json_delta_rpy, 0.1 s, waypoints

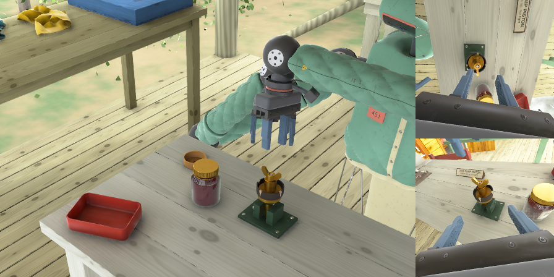R 624 -99 167, 66 54 -53, 63 -78 0, 91. L 729 -9 247, 17 11 -98, 98 -9 16, 45. Camera 1557 631 902, -58 -61 -53, -72 69 0

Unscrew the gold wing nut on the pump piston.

{"right": {"position": {"x": -0.2, "y": 0.1, "z": 0.2}}, "left": {"position": {"x": -4.6, "y": -6.8, "z": -20.9}, "rotation": {"roll": -5.8, "pitch": 8.9, "yaw": 9.7}}}
